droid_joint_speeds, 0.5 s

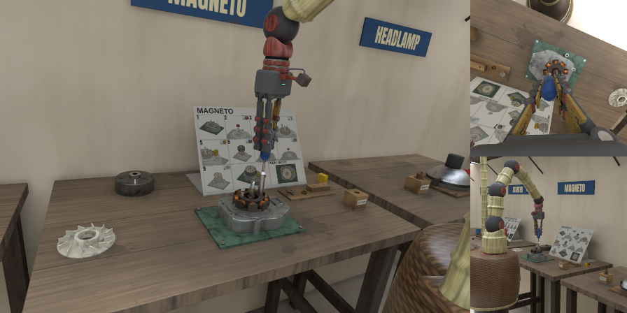R joints -44 8 24 98 -1 51 0, 414 370 226, 0 -1 -100, -70 71 -1, 25. Torso joints 266. Base. Camera -292 526 405, 95 -10 -30, -8 -99 10

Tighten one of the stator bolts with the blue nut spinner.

[0.01, -0.01, 0.01, 0.00, 0.02, -0.01, 1.99, 0.90, 0.000, 0.000, 0.000, 0.000]
